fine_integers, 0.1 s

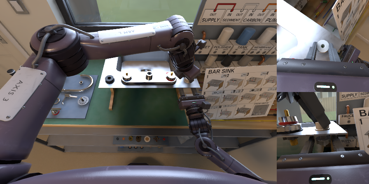R 514 -238 194, 98 9 17, 9 -100 1, 47. L 517 -235 240, 26 -46 -85, -87 -50 1, 30. Base. Head 0 53. Camera 129 -3 646, 60 0 -80, 0 -100 0
51368,-23761,19371,-19790,-976,-23563,4674,51684,-23514,23993,24082,-13869,6815,3048,0,0,0,6,9248

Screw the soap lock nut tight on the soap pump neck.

51168,-23744,19682,-20241,-104,-24070,4674,51695,-23499,23932,24092,-13870,6783,0,5,25,2,9,9239
